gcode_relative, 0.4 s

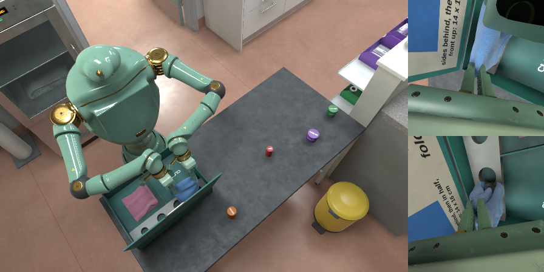R 535 -53 153, 46 6 -89, -89 1 -46, 7. L 535 52 153, 46 -6 -89, -89 -2 -46, 8. Base. Camera 1030 -156 1398, -44 26 -86, 62 78 -8

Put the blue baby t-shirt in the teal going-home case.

T1 G91 G1 X-18.4 Y-0.1 Z-17.0 A0.1 B-0.9 C0.0 S5.5
T2 G91 G1 X-19.2 Y0.7 Z-16.6 A-0.4 B-0.9 C0.0 S6.3
